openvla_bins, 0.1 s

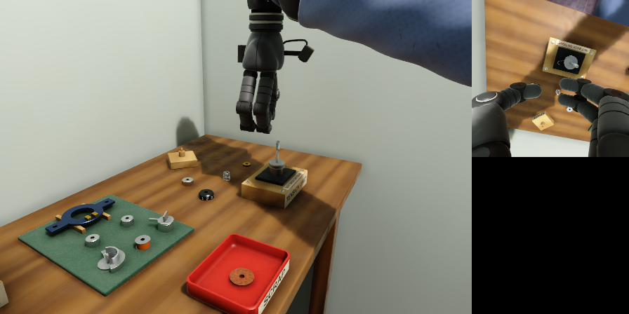R 51 -57 638, -1 93 37, -33 34 -88, 28, tips 0 -26 159, 15 24 160, -15 24 160. Base. Camera 289, 1 -93 -37

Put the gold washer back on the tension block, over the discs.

122 135 144 128 131 129 48 128 128 128 128 128 128 128 128 128 128 128 128
